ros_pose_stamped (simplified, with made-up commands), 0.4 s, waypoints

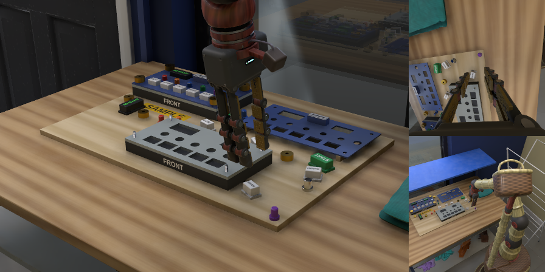R 565 156 130, 16 0 -99, -97 -17 -15, 40. Base. Camera -6 -603 589, 49 76 -42, 83 -55 -3
pose: {position: {x: 0.5655, y: 0.1558, z: 0.1299}, orientation: {x: -0.761, y: 0.644, z: -0.061, w: 0.050}}
gripper: {position: 0.0399}
base: {forward: 0.0000, left: 0.0000, turn_left: 0.000}

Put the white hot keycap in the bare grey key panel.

pose: {position: {x: 0.5955, y: 0.2511, z: 0.1255}, orientation: {x: -0.888, y: 0.448, z: -0.089, w: 0.053}}
